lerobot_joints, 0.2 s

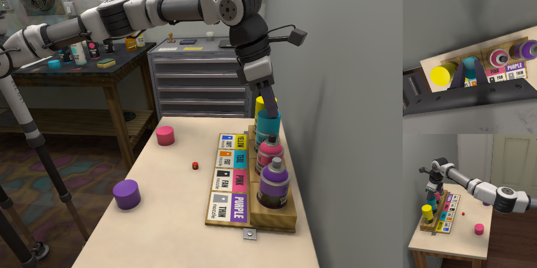R joints -8 102 95 54 88 76 -32, 941 -241 1003, 34 -9 -94, -27 -96 0, 22. Torso joints 628. Camera 765 -723 1248, 3 85 -52, 100 -6 -6
{"j1.pos": -7.9, "j2.pos": 102.0, "j3.pos": 94.5, "j4.pos": 54.2, "j5.pos": 88.3, "j6.pos": 75.8, "j7.pos": -31.7, "grip.pos": 20, "t1.pos": 627.9}

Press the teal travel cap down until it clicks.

{"j1.pos": -7.2, "j2.pos": 99.9, "j3.pos": 95.6, "j4.pos": 53.0, "j5.pos": 88.4, "j6.pos": 75.2, "j7.pos": -31.0, "grip.pos": 20, "t1.pos": 626.2}
